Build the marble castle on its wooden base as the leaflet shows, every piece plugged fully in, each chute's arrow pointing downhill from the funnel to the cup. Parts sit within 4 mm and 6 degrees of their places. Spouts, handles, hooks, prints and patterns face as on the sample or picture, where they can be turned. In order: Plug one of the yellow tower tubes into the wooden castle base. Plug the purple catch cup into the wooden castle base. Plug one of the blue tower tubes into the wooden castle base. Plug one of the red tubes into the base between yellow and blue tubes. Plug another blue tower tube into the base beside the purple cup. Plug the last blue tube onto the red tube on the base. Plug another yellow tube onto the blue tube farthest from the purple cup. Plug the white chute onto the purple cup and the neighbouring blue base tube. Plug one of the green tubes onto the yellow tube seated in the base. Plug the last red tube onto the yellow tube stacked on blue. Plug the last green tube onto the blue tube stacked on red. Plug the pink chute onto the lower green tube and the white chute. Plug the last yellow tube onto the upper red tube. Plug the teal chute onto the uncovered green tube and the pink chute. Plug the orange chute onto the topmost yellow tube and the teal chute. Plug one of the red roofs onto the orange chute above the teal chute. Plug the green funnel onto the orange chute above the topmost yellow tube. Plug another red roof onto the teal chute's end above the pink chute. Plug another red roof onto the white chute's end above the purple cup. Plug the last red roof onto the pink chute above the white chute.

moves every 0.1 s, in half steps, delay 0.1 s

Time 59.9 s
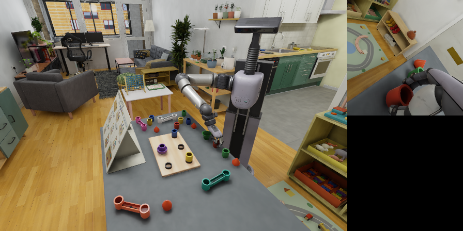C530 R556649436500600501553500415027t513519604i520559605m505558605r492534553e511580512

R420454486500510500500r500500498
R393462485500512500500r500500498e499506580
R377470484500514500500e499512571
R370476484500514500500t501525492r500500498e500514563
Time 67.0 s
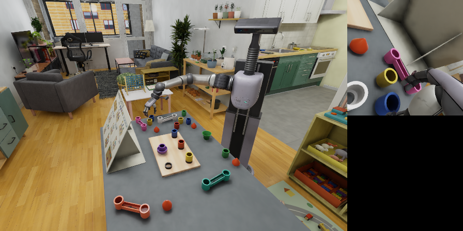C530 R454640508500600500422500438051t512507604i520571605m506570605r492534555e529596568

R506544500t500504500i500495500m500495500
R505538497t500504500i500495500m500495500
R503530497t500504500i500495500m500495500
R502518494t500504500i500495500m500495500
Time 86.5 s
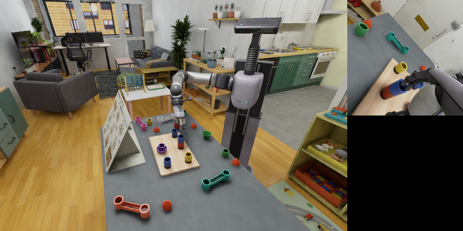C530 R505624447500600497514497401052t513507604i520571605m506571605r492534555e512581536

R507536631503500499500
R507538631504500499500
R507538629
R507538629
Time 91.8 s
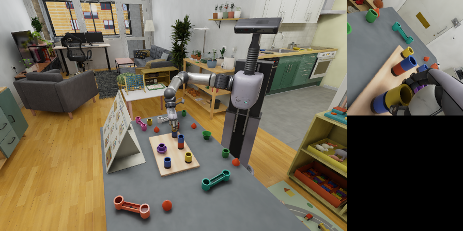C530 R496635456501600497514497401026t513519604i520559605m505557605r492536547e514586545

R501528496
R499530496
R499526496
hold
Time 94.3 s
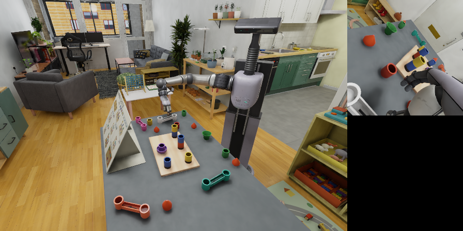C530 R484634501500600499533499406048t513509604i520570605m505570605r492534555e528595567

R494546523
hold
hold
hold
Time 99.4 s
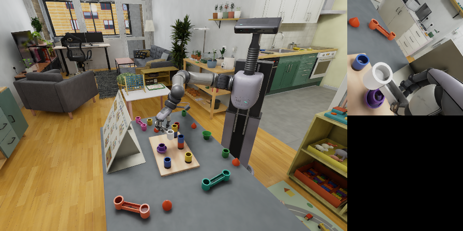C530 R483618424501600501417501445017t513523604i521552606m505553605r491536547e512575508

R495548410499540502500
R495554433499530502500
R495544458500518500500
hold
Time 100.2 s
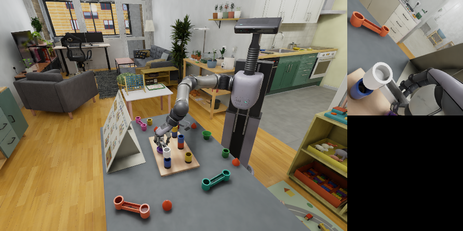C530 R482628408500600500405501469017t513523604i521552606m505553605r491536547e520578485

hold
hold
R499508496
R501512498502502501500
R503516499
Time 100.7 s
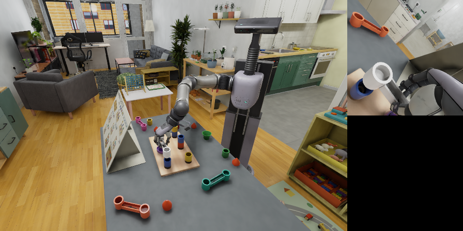C530 R482628408500600500405500469017t513523604i521552606m505553605r491536547e520578485

R501518498502504501500
R499522497
R499526496
R497528495e482512536
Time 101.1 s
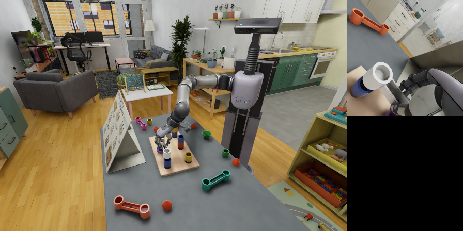C530 R483631408499600500404500471017t513523604i521552606m505553605r491536547e520579485

R497524495e482510536
R497518495
hold
hold
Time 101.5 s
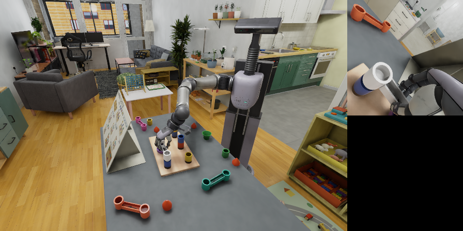C530 R483633408499600500404499471017t513523604i521552606m505553605r491536547e520581485

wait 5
R496504494
Rt501515496i498491497
hold
hold
R497506495t502522493i498488496m500491496
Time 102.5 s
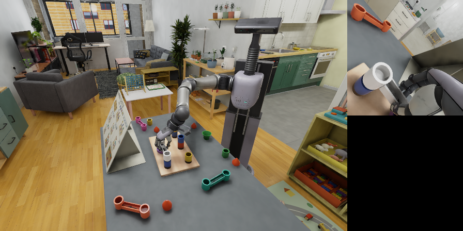C530 R483634408499600500404500471017t513523604i520552606m505553605r491536547e520582485

R497510495t503526491i497486495m500489495
R497514495t503527490
R497518495i497485495
R497520495m499488495
R497522495
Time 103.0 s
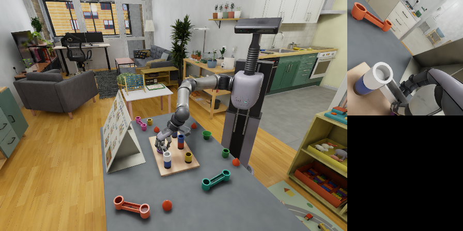C530 R483635408499600500404500471016t513523605i519552606m506552605r491536547e520582485

hold
R497522495
hold
hold
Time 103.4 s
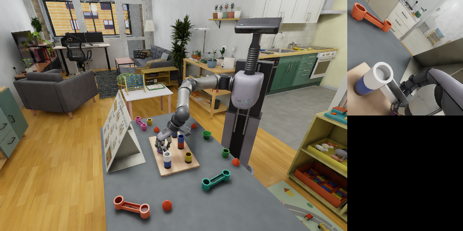C530 R483635408499600499404499471016t513524604i519552606m505552605r491536547e520582485

R496518494t501513497i499492498m500494498
R496512494t500499500i500499500m500499500
R496510494t500499500i500501500m500501500
R497506495t500498500i500503500m500503500
R499496496t500498500i500504500m500504500
R499488496t500494500i500510500m500508500r500499502
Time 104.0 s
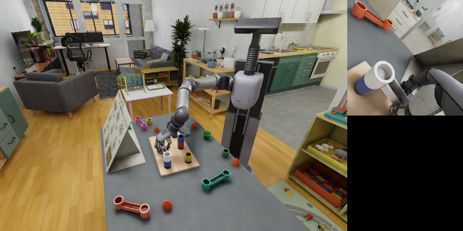C530 R482637408500600501404500471021t512520605i519554606m505554605r491536547e520583485

R502468494500498500500t500486499i500516499m500515500r500499504
R512452496500496500500t500488500i500515499m500514500r501499504
R546448496500486500500r501499505
R584458501500476500500t500497500i501503500m500504500r500499504e472468571
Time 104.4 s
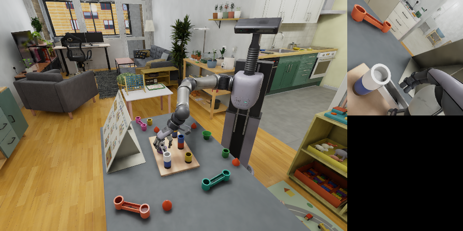C530 R483632408500600500405500470046t512510604i519568606m505568605r491535550e520580485

R613480502500468500500r500499504e471478573
R625500504500464500500e473490569
R630514504500464500500
R632522504501464498500
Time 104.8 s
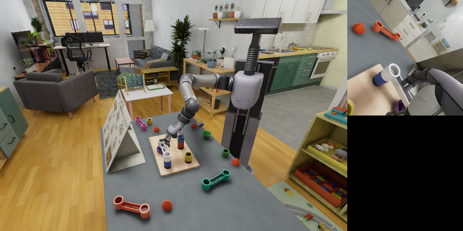C530 R499627410499600500410499456052t512507605i520572606m505571605r492533555e517576491

R632524504503464499500
R632524504503464499500
R630524504503462499500e489502528
R630526504501462498500
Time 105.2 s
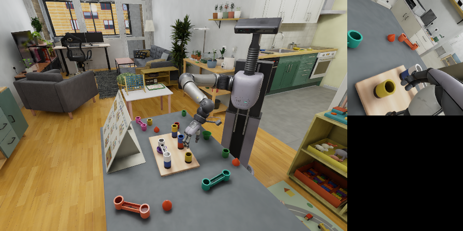C530 R520630412499600500421499439052t512507604i520571606m505571605r492533555e517576493

R630528504501462498500
R630528502501464498500
R630528504501464498500
R626530502501466498500e503506492
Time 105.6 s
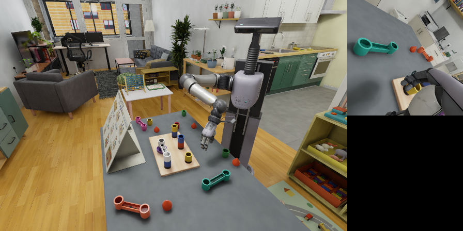C530 R542634413499600500436500423052t512507604i520571606m505571605r492533555e518576490

R607534502500470500500
R584536501500476500500
R551528500
R526518498
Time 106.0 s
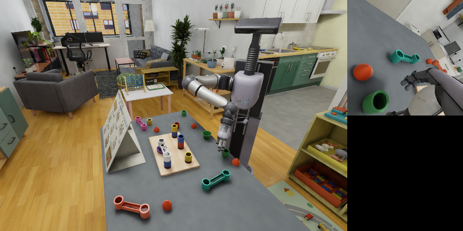C530 R560638415500600500450499413052t512507604i520571606m505571605r492533555e521578483

hold
hold
hold
R502516494t500504500i500496500m500496500
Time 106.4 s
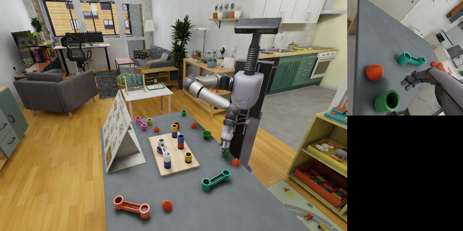C530 R563640415500600500453500412052t512507604i520571606m505571605r492533555e522579482

R502528494503500499500t500505500m500495500
R504542495t500505500i500495500m500495500
R502546494t500505500i500495500m500495500
R501542496t500504500i500495500m500495500
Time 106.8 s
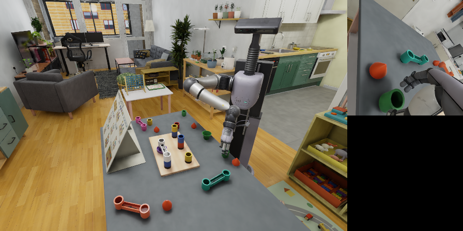C530 R564644415500600501453501412043t513511605i520567606m505566605r492533555e522580481

R499534496t500504500i500494500m500495500
Rt500504500i500494500m500495500
R499514496t500504500i500494500m500495500
Rt500504500i500494500m500495500
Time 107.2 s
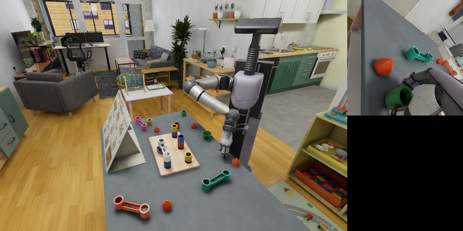C530 R564649415500600501453501412032t513516605i520560606m505560605r492533555e522583480

Rt500499500i500499500m500497500
Rt501510498i499495498m500496498r500500499
Rt502520495i498491497m500493497r500500498
R494492494t502528491i498488496m499489495r500500497
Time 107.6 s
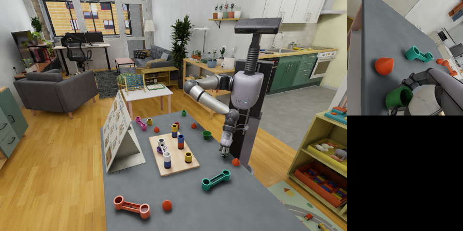C530 R564649415500600501453501412029t513516604i520558605m505558605r492533555e523583480

R480470491t502526492e475484544
R455450485i499487496m500488495r500500498
R420442480r500500498
R395444473m500488496r500500498
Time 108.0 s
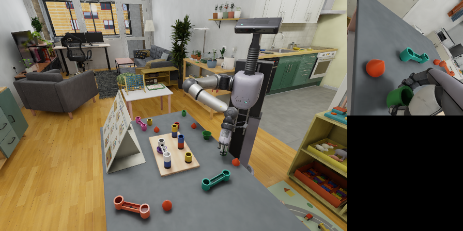C530 R560644414500600501453501412027t513518604i520557605m505558605r492534552e521581482

R377448469
R371454469t502525492i497488497r500500498
R369458469e473486573
R369460469499500502500e476496566
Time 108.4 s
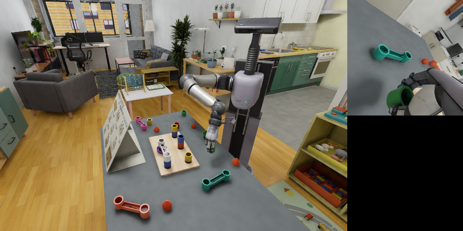C530 R538634409501600501453501412027t513518604i520557605m505558605r492534549e517577492

R367462468m500487495r500501498
R377470471
R393486474
R422496480
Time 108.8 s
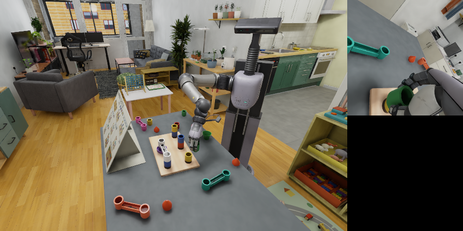C530 R518629405500600500453500412027t513518604i520557605m505558605r492534548e516577494

Rr500501499
R482504492
hold
hold
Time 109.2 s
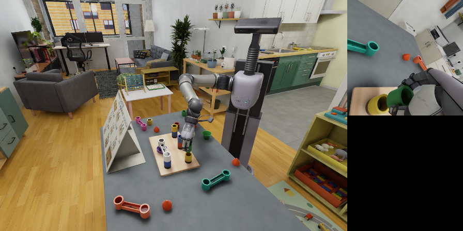C530 R513629403500600500453500412027t513518604i520557605m505558605r492535547e516577494

R501508496498500499500
R503514497496500499500
R505518497494500498500
R503518497
R501522496
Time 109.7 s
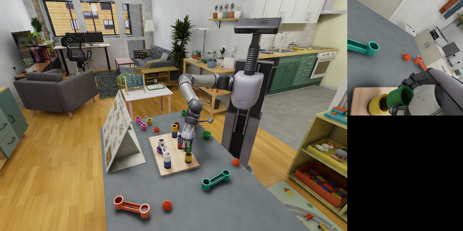C530 R513630404500600498453499412027t513518604i520557605m505558605r492535547e515578494

R499526496
R499530496500500500500
R499530496
R499528496t501525492r500501500
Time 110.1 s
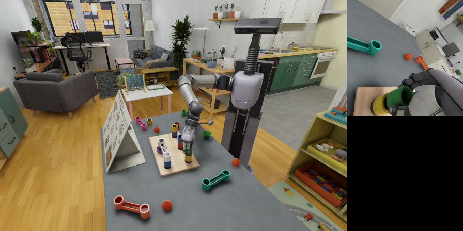C530 R513633404501600497453498412027t513518604i520557605m505558605r492535547e515579495

R499526496
R497530495
R497532495
hold
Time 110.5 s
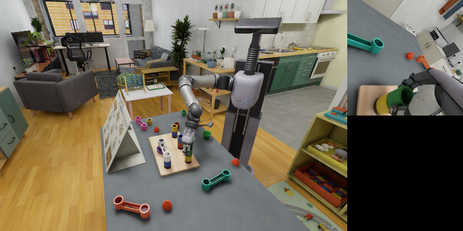C530 R514636404501600497453497412026t512518604i520557605m505558605r492536547e515580494

hold
hold
R496518494t501519495i499491497m500491497
R496512494t500507499i500497499m500497499
R497510497t500499500i500501500m500501500
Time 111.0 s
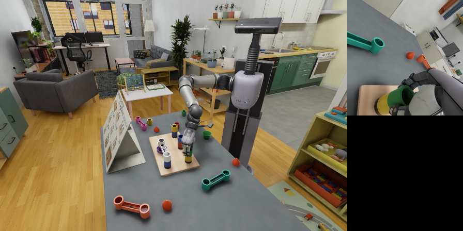C530 R514637403501600496453497412027t512518604i520557605m505558605r492536547e515580494

R497508497t500498500i500503500m500502500
R497502497t500498500i499504500m500503500
R497490497t500497500i500504500m500504500e487498538
R498466499t500489500i500513500m500511500r500499504e487488546
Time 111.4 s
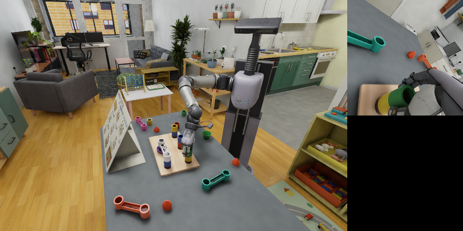C530 R514637403501600497453498412032t512515604i520560605m505560605r492536547e515580494

R497442508500498500500t500492500i500511500m500510500r500497505e485478556
R493428540500496500500r500498506e480472586
R488426574502494501500m500503500r500499505e475478618
R483438606502492501500
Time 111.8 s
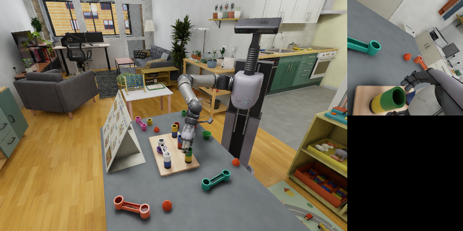C530 R513630406501600497454498411051t512507604i520571605m505570605r492534551e514578497

R479454624502490501500r500500502
R479472632503490499500
R480486635503490499500r500500501
R482500635504488499500
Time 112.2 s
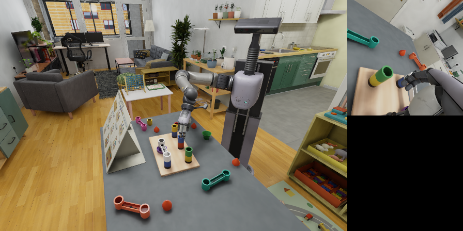C530 R509620427500600497459498409053t512506604i520572605m505571605r492534555e511577523

R482510635504488501500
R480522635504488501500
R481532633502490501500
R479544630503490499500
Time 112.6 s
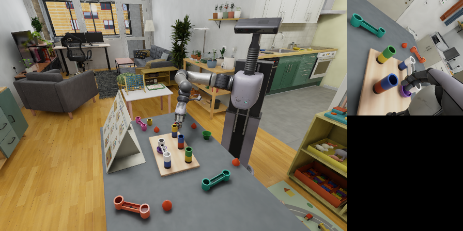C530 R506620447500600498464498407053t512506604i520572605m505571605r492534555e513582540

R481552626503490499500
R482562623504490499500
R483570613504492501500
R487576589502494501500e588540591
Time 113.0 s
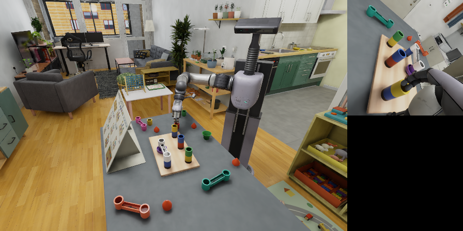C530 R502628469500600499469499405053t512506604i520572605m505571605r492534555e522591560

R490574562502496501500e572526568
R495554532e550516544
hold
R500512500
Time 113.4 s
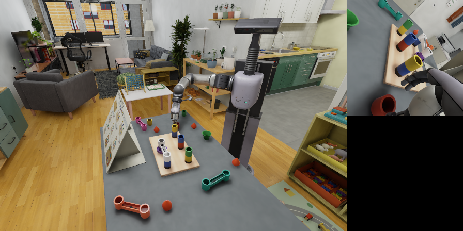C530 R500640482500600500472500404053t512506604i520572605m505571605r492534555e531596570

hold
hold
R503516497501500498500t501505500i500495500m500496500
R505528497t501506500m500495500
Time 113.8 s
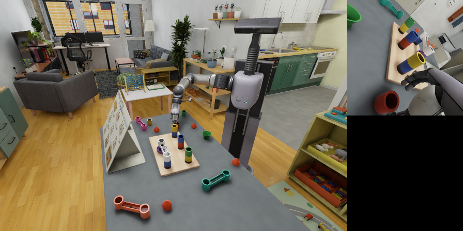C530 R500640483500600500472500404052t512506604i520572605m505571605r492534555e531596570

R504542499i500495500m500495500
R504546499t500505500i500495500m500495500
R503542497t500504500i500495500m500495500
R502532494t500504500i500495500m500495500
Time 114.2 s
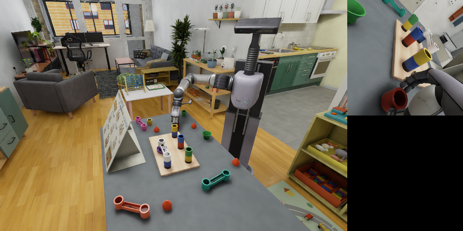C530 R500646483500600500472500404039t513513604i520565605m505565605r492534555e532596571

R502522494t500504500i500495500m500495500
Rt500504500i500496500m500495500
Rt500504500i500496500m500495500
Rt499500500i500501500m499500500
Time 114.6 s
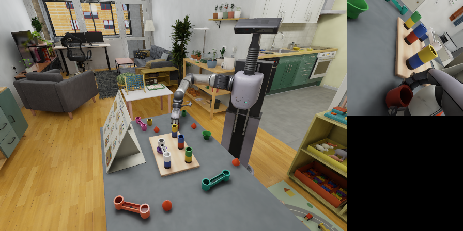C530 R500649483500600500472500404031t513516604i520560605m505559605r492534555e532596570

Rt500510498i499496499m500497498r500500499
Rt501519495i499492498m500493497r500500497
Rt503525493i499488497m500489496
Ri499488497
R504502495t502523493i498486496m500488496r500500498
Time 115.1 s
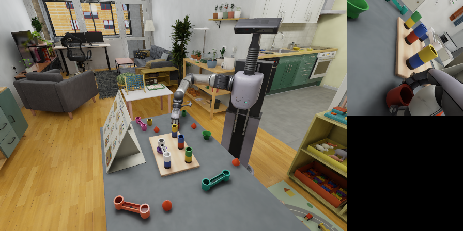C530 R500649483500600500472500404027t513519604i520559605m505558604r492534553e532596570

Rr500500498
Rr500500498
Rt502524492r500500498
hold
